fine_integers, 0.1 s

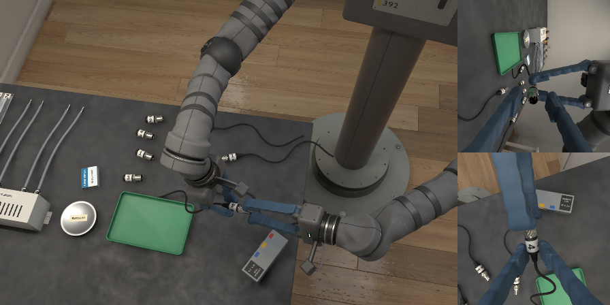R 653 -261 165, -2 26 -97, 100 5 -1, 17. L 651 -199 177, 3 -97 -25, -17 -25 95, 40. Camera 956 -63 1167, -38 -22 -90, -37 93 -7
65294,-26064,16517,-20266,-21242,-2616,1712,65092,-19906,17727,18241,-1337,1467,3996

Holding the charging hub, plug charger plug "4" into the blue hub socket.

65275,-26089,16528,-20262,-21238,-2628,42,65193,-21877,17117,18187,809,-137,3996
